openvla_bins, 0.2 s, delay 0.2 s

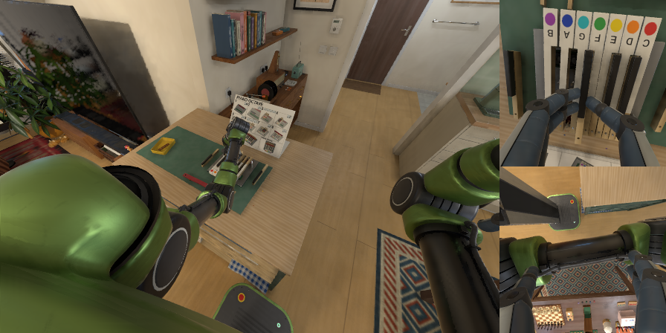R 297 128 175, 0 67 74, 50 -65 58, 126, tips 0 -75 146, 12 74 147, -12 74 147. L -93 -44 955, 7 71 70, -88 -28 38, 6, tips 0 12 145, 12 -11 147, -12 -11 146. Base. Head 30 48. Camera 1663, 0 -67 -75

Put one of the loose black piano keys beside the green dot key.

128 128 128 128 128 128 255 128 128 128 128 128 128 128 128 128 128 131 131 129 129 127 0 128 128 128 128 128 128 128 128 128 128 128 128 128 128
